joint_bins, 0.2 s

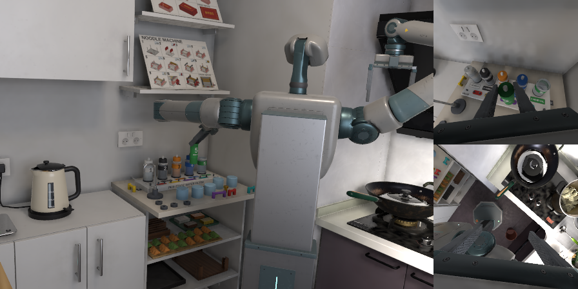R joints 32 130 25 133 -22 101 -126, 176 -329 569, 0 0 -100, -13 -99 0, 128. L joints 79 61 -83 111 -134 110 114, 599 534 238, 20 64 -74, 95 -31 -1, 42. Torso joints 823. Base. Camera -1409 -33 651, 96 21 -19, 23 -97 6

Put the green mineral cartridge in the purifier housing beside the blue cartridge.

128 128 128 128 128 128 128 255 138 108 121 91 128 117 116 55 128 128 128 128
